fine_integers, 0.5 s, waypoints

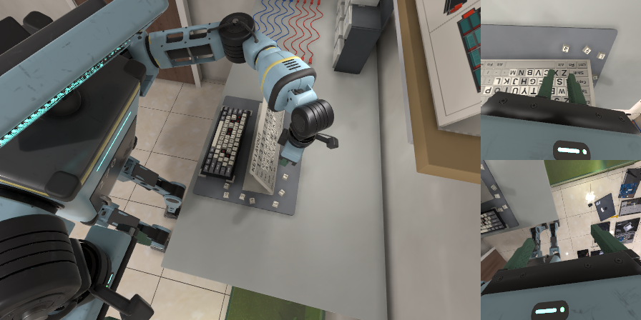R 344 -262 335, 0 0 -100, 0 -100 0, 110. L 571 139 124, -14 2 -99, -19 -98 0, 26. Base. Camera 530 -233 770, -12 46 -88, 97 24 -1
34379,-26190,33474,31402,-5,40,11000,57077,13879,12409,-31092,2999,2199,2600,0,0,0

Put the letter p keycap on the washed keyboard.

34366,-26175,33484,31412,-6,39,11000,58470,13265,5456,-31043,3459,2057,2600,-4,-1,0
